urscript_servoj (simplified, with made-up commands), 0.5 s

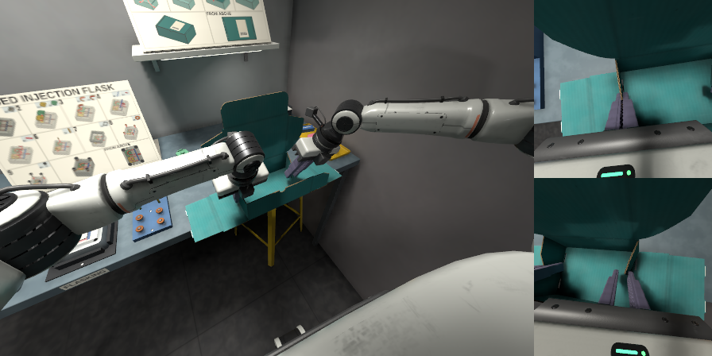R joints 104 66 -113 106 90 -51 37, 530 -281 842, 38 25 -89, 11 -97 -23, 22. L joints 82 -4 -89 79 58 -90 89, 512 -84 821, 40 4 -92, 11 -99 0, 3. Torso joints 278. Base. Head -22 44. Camera 143 -31 1252, 67 -27 -69, -38 -93 0
right: servoj([1.8144, 1.1449, -1.9756, 1.8477, 1.5680, -0.8984, 0.6381])
right: rq_move(212)
left: servoj([1.4236, -0.0694, -1.5452, 1.3755, 1.0142, -1.5693, 1.5531])
left: rq_move(250)
set_torso([0.278])
set_base([0.000, 0.000, 0.0000])
set_head([-0.3892, 0.7664])

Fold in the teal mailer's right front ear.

right: servoj([1.8684, 1.1631, -2.0039, 1.5903, 1.7690, -1.2372, 0.2770])
right: rq_move(254)
left: servoj([1.3982, -0.0717, -1.5625, 1.3484, 1.0109, -1.5415, 1.5411])
left: rq_move(252)
set_base([0.000, 0.000, -0.0001])
